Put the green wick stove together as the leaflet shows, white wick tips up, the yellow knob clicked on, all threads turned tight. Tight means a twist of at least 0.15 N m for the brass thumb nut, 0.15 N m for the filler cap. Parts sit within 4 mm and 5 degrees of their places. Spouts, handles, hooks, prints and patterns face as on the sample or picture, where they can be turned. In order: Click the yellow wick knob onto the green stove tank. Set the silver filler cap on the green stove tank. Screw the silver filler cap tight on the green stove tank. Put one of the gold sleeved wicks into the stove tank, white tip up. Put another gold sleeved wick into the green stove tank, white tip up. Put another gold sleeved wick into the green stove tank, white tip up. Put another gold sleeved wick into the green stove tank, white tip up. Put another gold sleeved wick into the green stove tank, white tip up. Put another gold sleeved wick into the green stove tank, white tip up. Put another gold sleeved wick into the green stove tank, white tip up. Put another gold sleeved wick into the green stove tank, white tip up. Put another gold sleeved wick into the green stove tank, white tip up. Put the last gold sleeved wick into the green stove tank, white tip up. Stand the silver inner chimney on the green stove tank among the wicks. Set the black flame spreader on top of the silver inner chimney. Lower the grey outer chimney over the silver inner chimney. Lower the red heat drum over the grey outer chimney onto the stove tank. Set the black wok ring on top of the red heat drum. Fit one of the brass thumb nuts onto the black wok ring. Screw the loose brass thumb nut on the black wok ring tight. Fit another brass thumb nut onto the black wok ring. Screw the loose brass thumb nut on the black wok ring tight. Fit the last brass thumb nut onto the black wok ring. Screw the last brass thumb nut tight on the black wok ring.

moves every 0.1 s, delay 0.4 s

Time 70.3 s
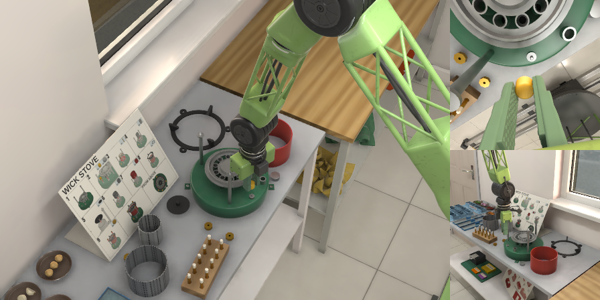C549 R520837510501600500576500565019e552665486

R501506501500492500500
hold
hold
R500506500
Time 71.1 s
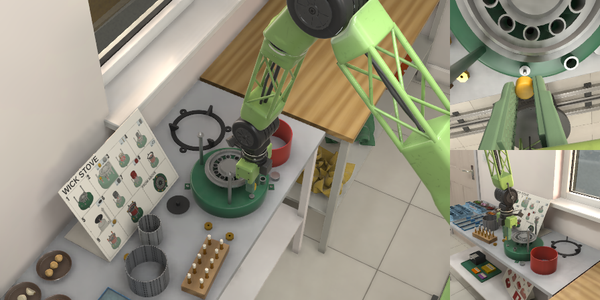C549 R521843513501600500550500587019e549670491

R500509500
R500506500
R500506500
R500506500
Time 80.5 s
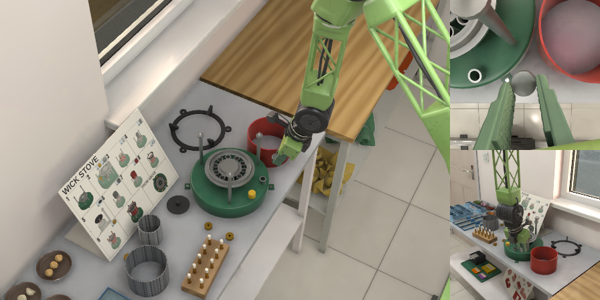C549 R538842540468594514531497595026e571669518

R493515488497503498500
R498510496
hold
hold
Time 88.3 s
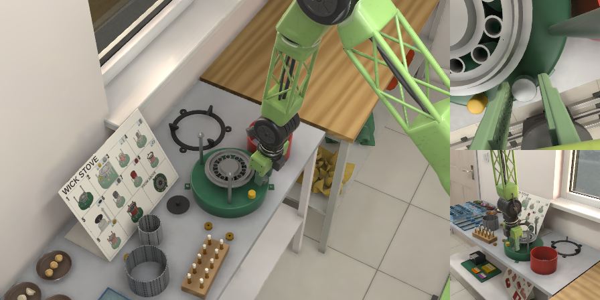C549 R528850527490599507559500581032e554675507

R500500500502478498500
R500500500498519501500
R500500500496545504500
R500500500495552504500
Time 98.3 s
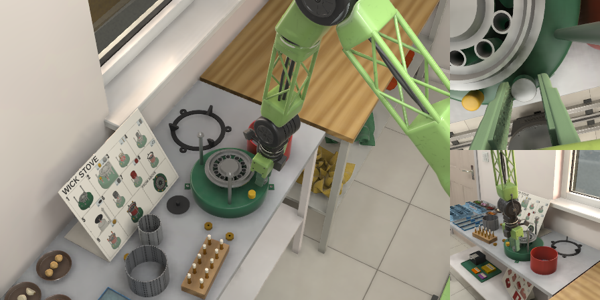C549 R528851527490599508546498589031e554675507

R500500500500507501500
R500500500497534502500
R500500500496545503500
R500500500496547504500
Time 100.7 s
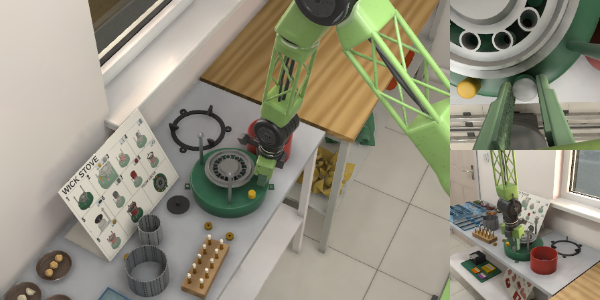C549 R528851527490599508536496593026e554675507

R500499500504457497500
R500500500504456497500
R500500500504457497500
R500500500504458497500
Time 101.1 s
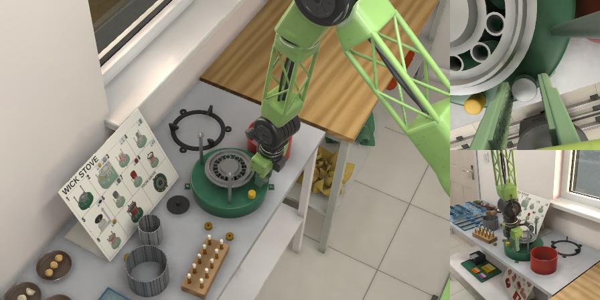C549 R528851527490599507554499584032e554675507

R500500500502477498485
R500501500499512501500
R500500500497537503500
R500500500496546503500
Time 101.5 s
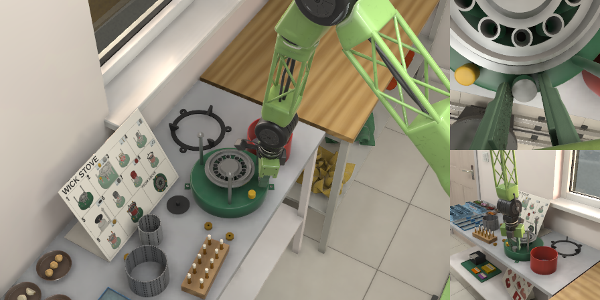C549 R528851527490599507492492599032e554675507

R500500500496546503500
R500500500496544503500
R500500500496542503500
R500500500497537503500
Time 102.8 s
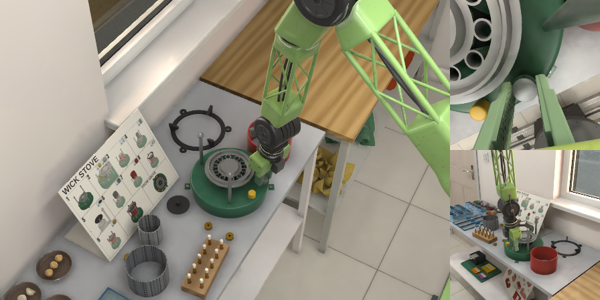C549 R528851527490599508572501570026e553675507

R500500500
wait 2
R500500500500486498510
R500500500502472497505
R500499500503465497500
R500499500504461497500
R499500500504457497500
R500501500504456497500
R500500500504457497500
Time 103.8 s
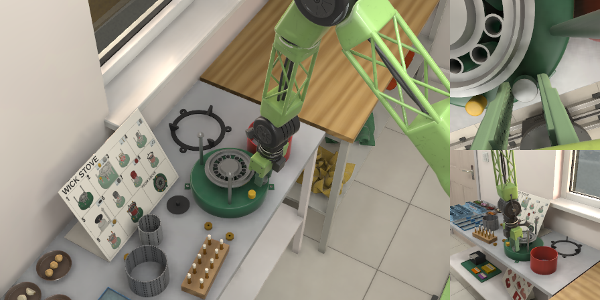C549 R528851527490599508557499582036e554675507

R500500500503466497486
R500500500500498499500
R500500500498529502500
R500500500496544504500
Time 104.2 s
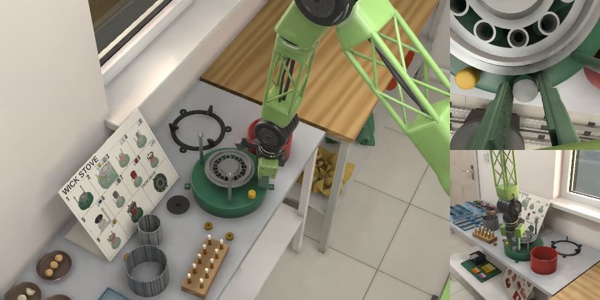C549 R528851527490599507499492600031e554675507

R500500500496546504500
R500500500496544503500
R500500500496542503500
R499500500496539503510
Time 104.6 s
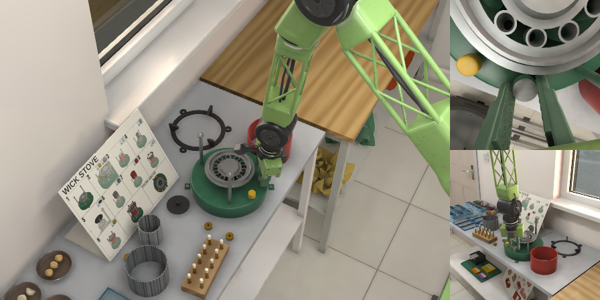C549 R528851527491599507490492599026e554675507

R499500500498513501505
R499500500502479498500
R500499500504459497500
R500499500504455497500
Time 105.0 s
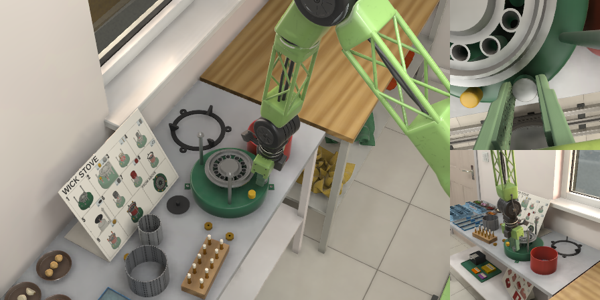C549 R528851527490599508552498585026e553675507

R500500500504455496500
R500501499504456496500
R500500499504458497486
R500500500502481499500
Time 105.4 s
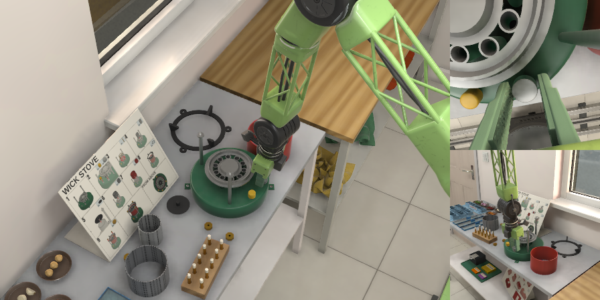C549 R528851527490599508539497592031e554675507

R500500500499516501500
R500500500497539503500
R500500500496544503500
R500500500496544503500
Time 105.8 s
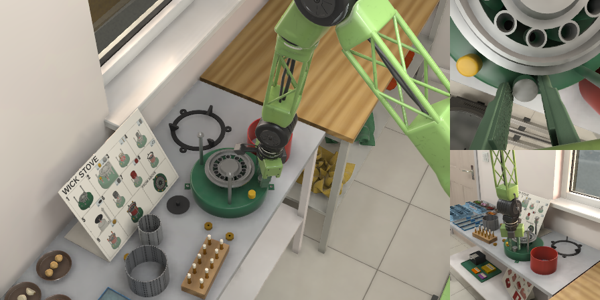C549 R528851527490599507475491596030e554675507

R500500500496543503500
R500500500496542503500
R500500499497530502510
R500500499500497500505
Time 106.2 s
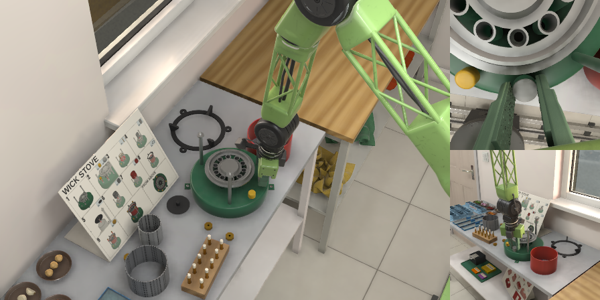C549 R528851527490599507515494599026e554675507

R499500500503467497500
R499499501504456497500
R500500500504456497500
R500500499504458497500
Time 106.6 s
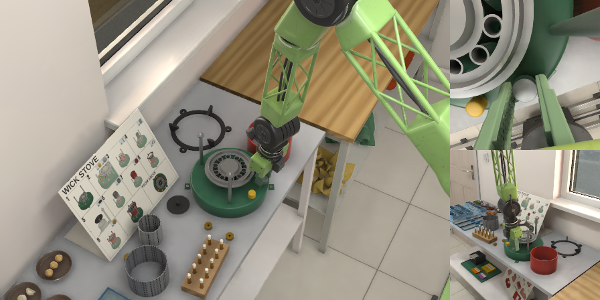C549 R529852527490599508565500576030e553676507

R499500500504459496500
R500500500504463497486
R500500500501492499500
R500500500498527502500
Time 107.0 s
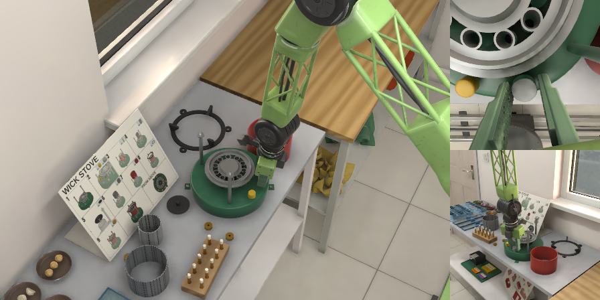C549 R528851527490599508516494599031e554675507

R500500500496543503500
R500500500496545503500
R500500500496544503500
R500500500496543503500
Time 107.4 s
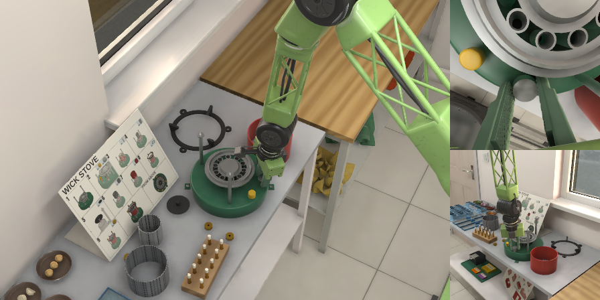C549 R528851527490599507474491596027e553676507

R500500500496542503500
R500500500497531502500
R500499499498515501500
hold
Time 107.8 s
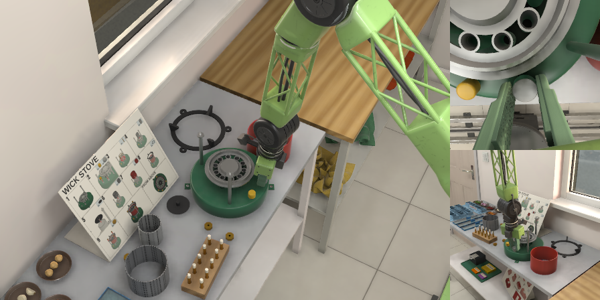C549 R528851527490599508543497590026e553676507

hold
R500500500500500500500
hold
hold
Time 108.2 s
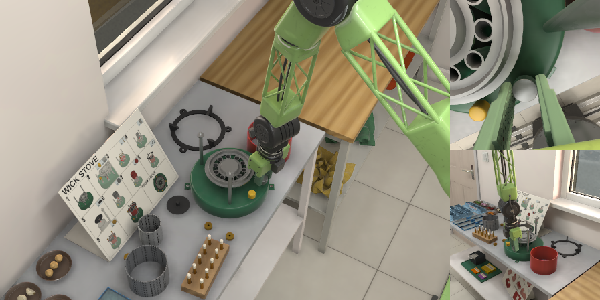C549 R528852527490599508571501570026e553676507

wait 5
R500500500501487499510
R500499500502473498505
R500499500502466497500
R500500500503462497500
R500500500504458497500
R500500499504456497500
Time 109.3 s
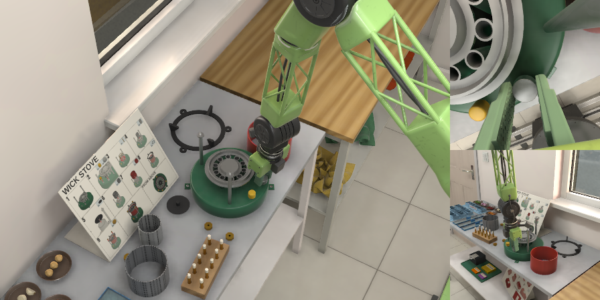C549 R528852527490599508567500574028e553676507

R500500500504456497500
R500500500504460497500
R500500500503476498500
R500500500501492499500
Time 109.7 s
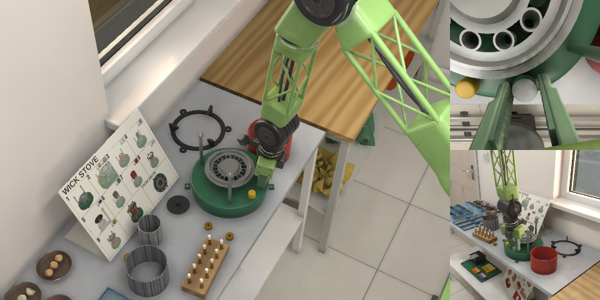C549 R528851527490599507517494598031e553676507

hold
R500500500500500500486
hold
hold
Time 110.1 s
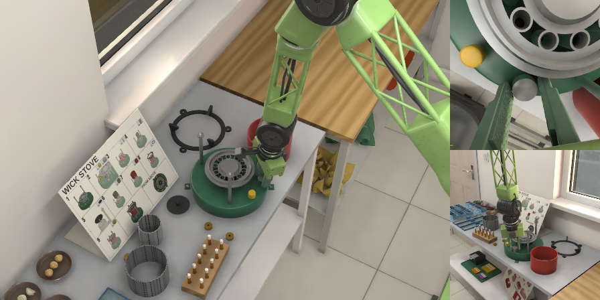C549 R528851527490599507464490593031e554676508

hold
R500500500500504500500
R500500500499520501500
R500500500497538503500
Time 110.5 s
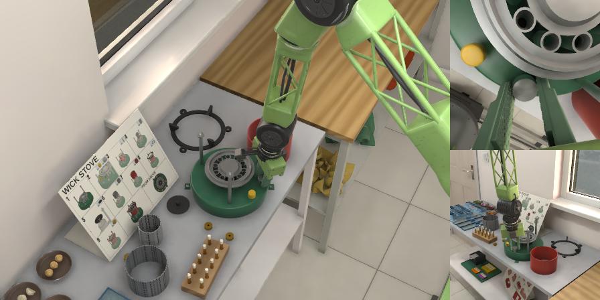C549 R528851527490599507463490592027e554676508

R500500500496545504500
R500500500496544503500
R500500500496543503500
R499500500496542503500
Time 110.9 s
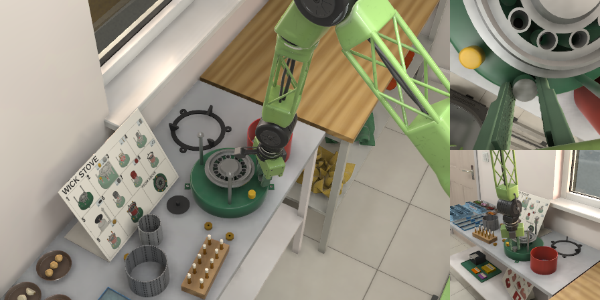C549 R528851527491599507474491596026e553676507

R499499500496541503500
R499499500497529502500
R499499500498513501500
hold
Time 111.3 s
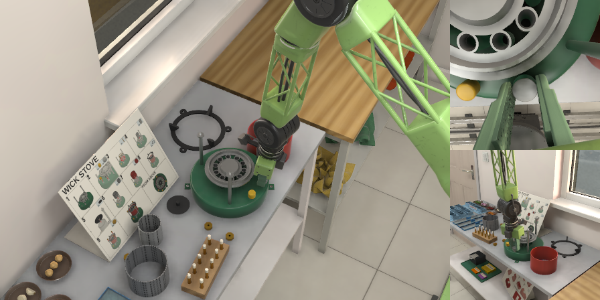C549 R528852527490599508537497593026e553676507

hold
R500500500500500500500
hold
hold
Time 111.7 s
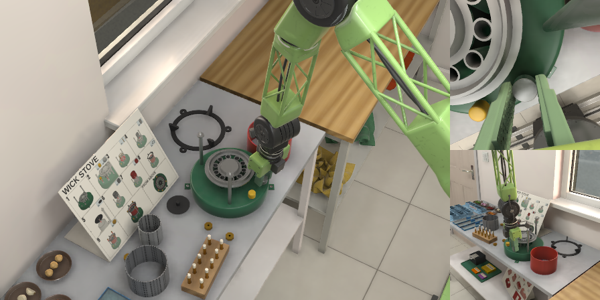C549 R528852527490599508572501570026e553676507

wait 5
R500499500501485498510
R500499500502470497506
R499499500503462497500
R499499500504457497500
R500500500504454497500
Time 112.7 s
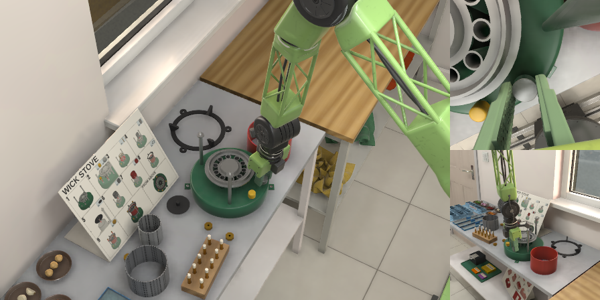C549 R528852527490599508572501569026e553676507

R500500500504454496500
R500500500504456496500
R500500500504466498500
R500500500502483499500
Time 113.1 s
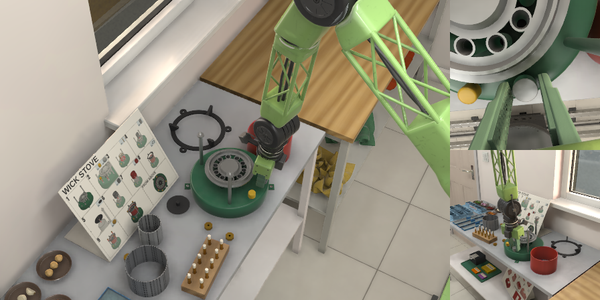C549 R528851527490599508528495596032e553676507

hold
hold
R500500500500500500485
hold
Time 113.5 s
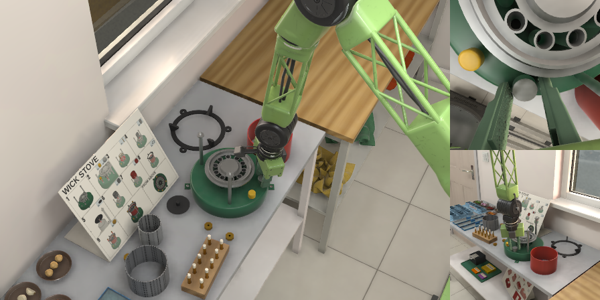C549 R528851527490599507467490594032e554676508

hold
hold
hold
hold
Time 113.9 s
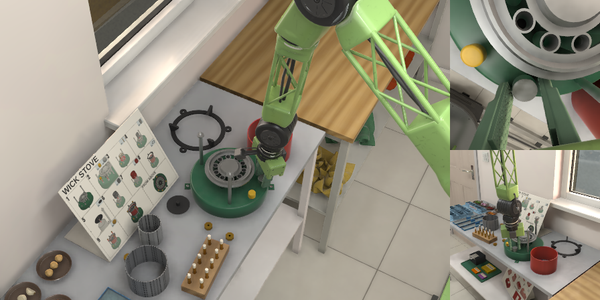C549 R528851527490599507463490592029e553676507

R500500500500509501500
R500500500498528502500
R500500500496542503500
R500500500496545503500
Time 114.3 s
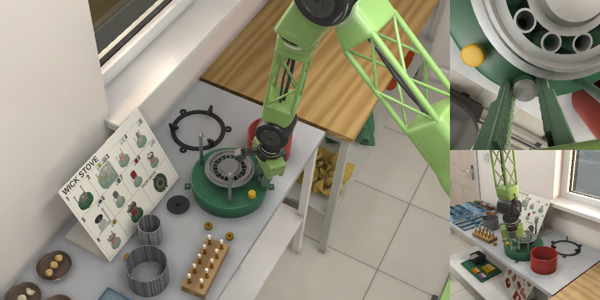C549 R528851527490599507463490592026e553676507

R500500500496544503500
R500500500496542503500
R500500500496541503500
R500499500496537503500
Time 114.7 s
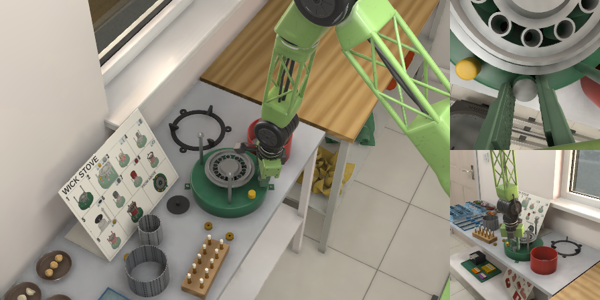C549 R528851527490599507497492600026e553676507

R500499500497523502500
hold
hold
R500500500500500500500
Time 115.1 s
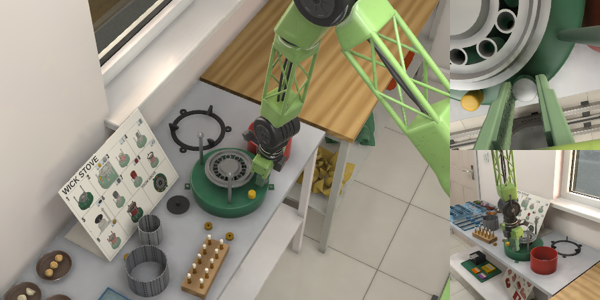C549 R528852527490599508557499582026e553676507

hold
hold
hold
hold
R500499500501485499510
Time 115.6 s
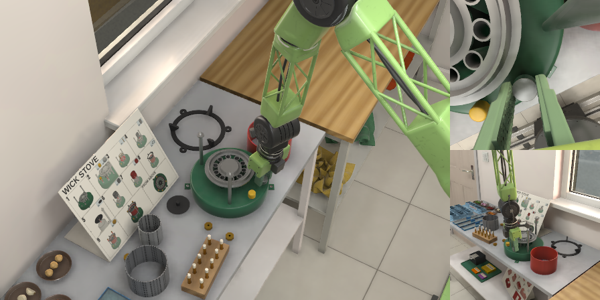C549 R528852527490599508572501569026e553676507

R500499500502471497506
R500499500503463497500
R499500500504459497500
R500500500504454497500
R500500500504454496500
R500500500504456496500
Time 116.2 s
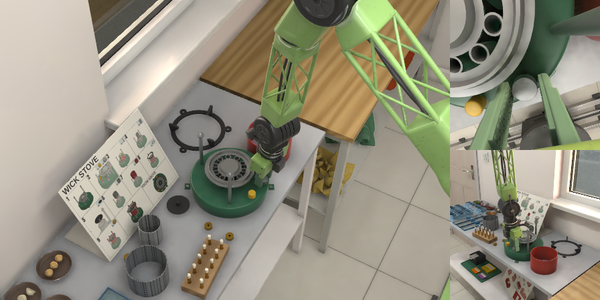C549 R528851527490599508557499582032e553676507

R500500500504464497500
R500500500502481499500
hold
R500500500500500500500
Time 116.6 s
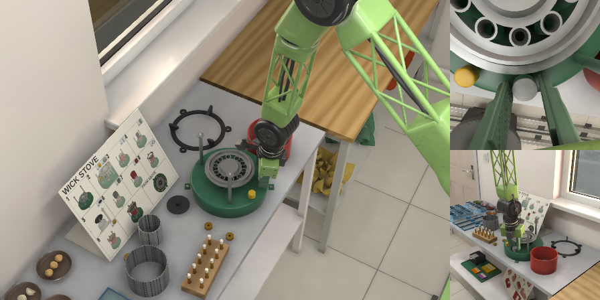C549 R528851527490599507488492599032e553676507

R500500500500500500485
hold
hold
hold
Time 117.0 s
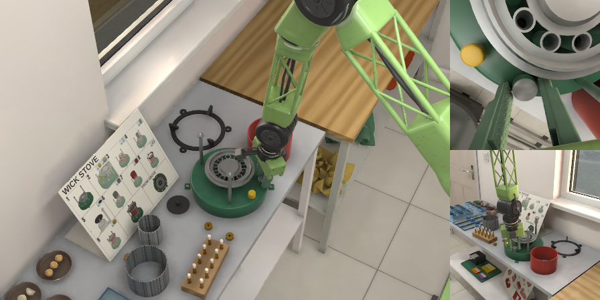C549 R528851527490599507463490592032e554676508

R500499500500508500500
R500499500498526502500
R500499500497541503500
R500500501496545503500
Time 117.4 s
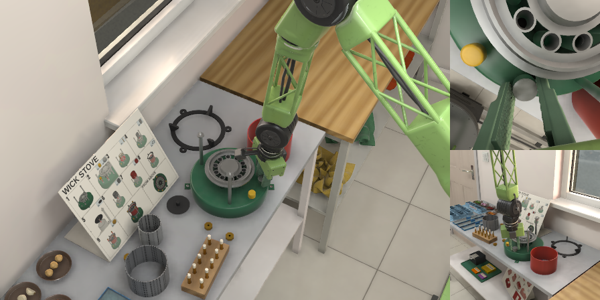C549 R528852527490599507463490592027e553676508

R501500500496545503500
R500500500497544504500
R501500500497543504500
R501500500496539503500
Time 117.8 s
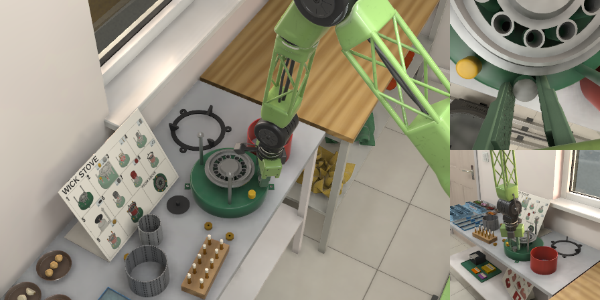C549 R528851527490599507494492600027e553676507

R500500500497525502500
R500500500499510501500
hold
hold
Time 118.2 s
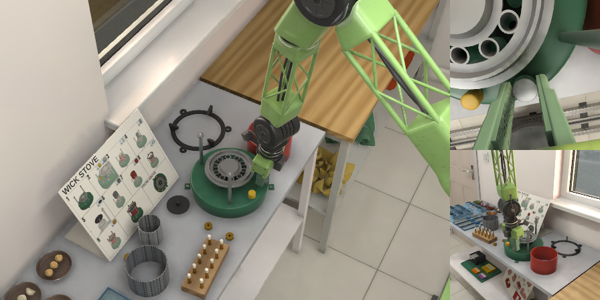C549 R528851527490599508554499584027e553676507

R500500500500500500510
R500500500500500500506
hold
hold
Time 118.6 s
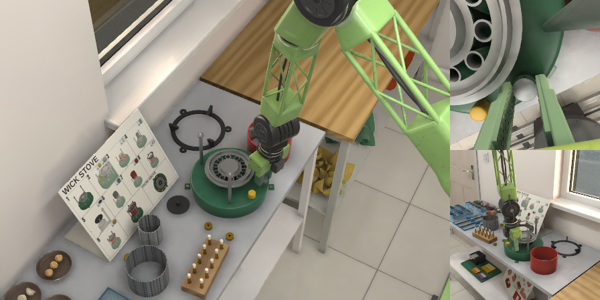C549 R528851527491599508572501570026e553676507

hold
R500497499498496498500
R500495499497492495500
R501492498496490494500
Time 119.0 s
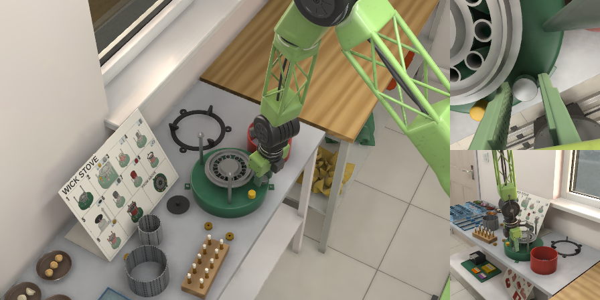C549 R528851527491599508572501570032e553676507

R501490496496488492488
R500490484497490494500
R498493466498494498500
R493495454499497500500
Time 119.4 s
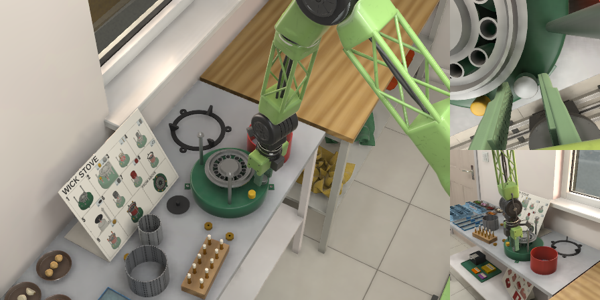C549 R528850526494600504567501574032e554675507

R486497450500498500500
R477498451500498499500
R471497454500498500500
R467497457500497500500
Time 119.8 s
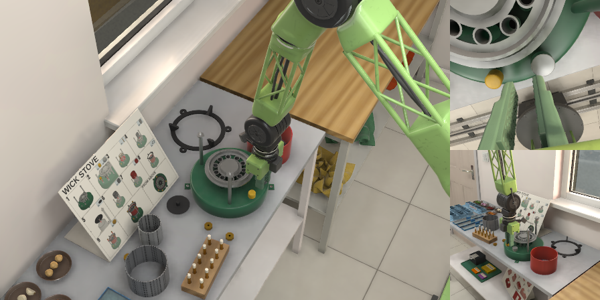C549 R528846516500600500557500582020e553672502

R466498458500497500500
R465501459500498500500
R466504462499498500500
R473508470499498500500
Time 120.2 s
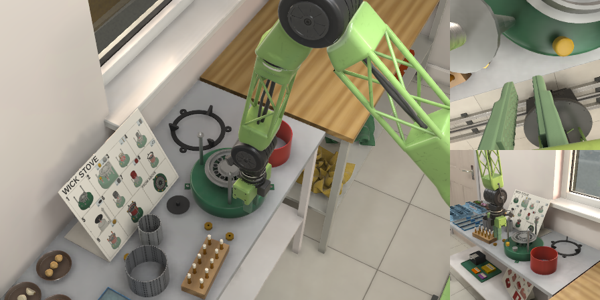C549 R518845496500600500555500584020e545670485

R482511481500498501500
R492510490
hold
hold
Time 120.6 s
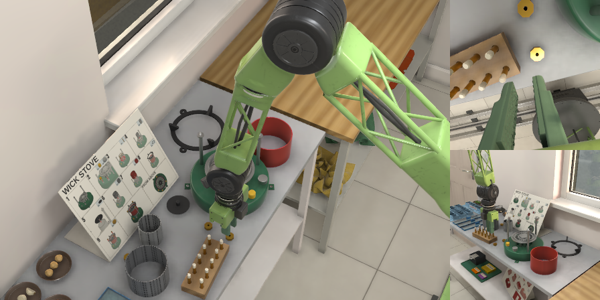C549 R504846479501600500551500586020e536672470

hold
R500501500
R500504500
R500508501
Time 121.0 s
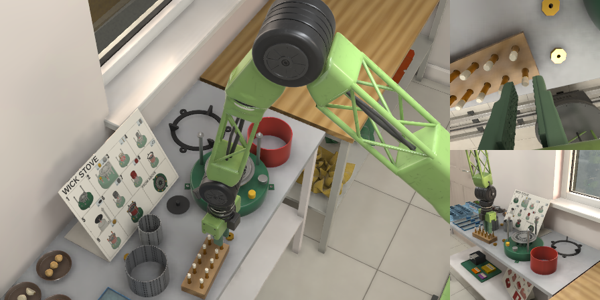C549 R500849476500600500550500587020e532675465

R500510501
R500509500
R499506500
hold
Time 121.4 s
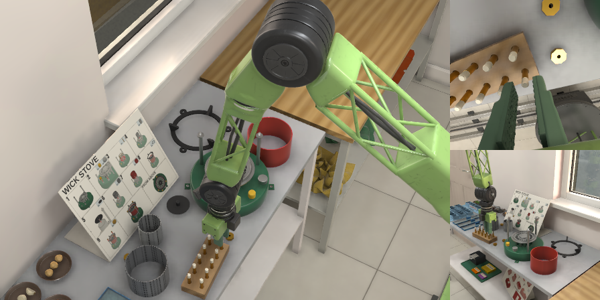C549 R500850476500600500550500586020e532676466

hold
R500499500500500500486
R500500500
hold
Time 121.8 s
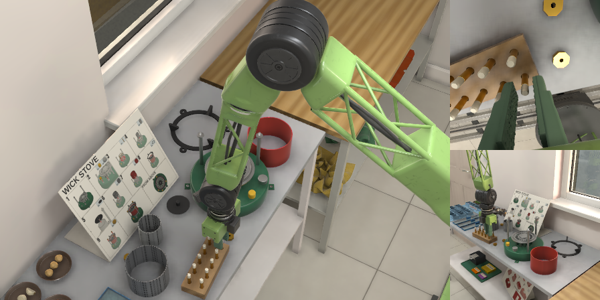C549 R500853476500600500550500587020e529679466

hold
hold
R500500500500500500497
hold
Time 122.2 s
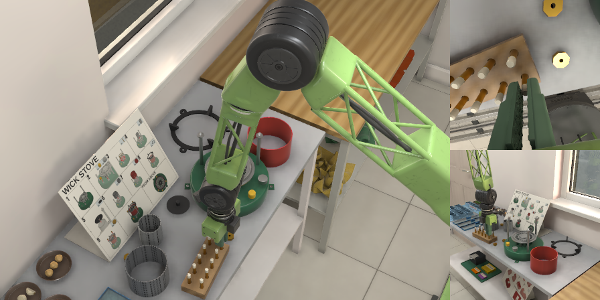C549 R500853476500600500550500586008e529679466

hold
R500492500
R501482500
R502473502500501500500
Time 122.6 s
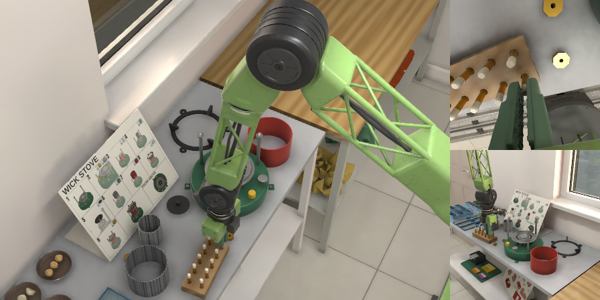C549 R500853476500600500550500587007e529679466

R505471507499502500500
R514472519499505500500
R523476530500507499500
R527481537500508499500
